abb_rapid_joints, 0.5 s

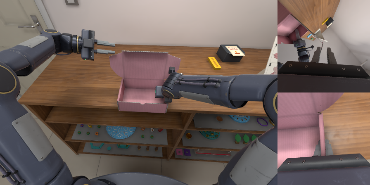R joints -31 25 -9 110 -50 32 57, 507 -95 24, 50 0 -86, 1 -100 0, 9. L joints 6 26 -6 72 60 80 31, 572 157 244, 26 -93 -25, 68 0 73, 20. Torso joints 416. Base. Camera 51 7 549, 67 5 -74, 7 -100 0
T_ROB_R: MoveAbsJ [-30.8,25.1,-9.4,110.2,-49.8,32.1,57.1], vmax, fine, tool0;
T_ROB_R: g_MoveTo 8.9;
T_ROB_L: MoveAbsJ [6.4,26.5,-5.6,72.2,59.9,79.8,31.0], vmax, fine, tool0;
T_ROB_L: g_MoveTo 20.1;
Set_torso [416.4];
Set_base [0.0,0.0,0.0];

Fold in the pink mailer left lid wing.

T_ROB_R: MoveAbsJ [-31.2,25.2,-9.8,110.5,-50.5,31.7,57.9], vmax, fine, tool0;
T_ROB_R: g_MoveTo 0.0;
T_ROB_L: MoveAbsJ [5.6,42.3,-9.4,42.4,53.5,96.7,71.7], vmax, fine, tool0;
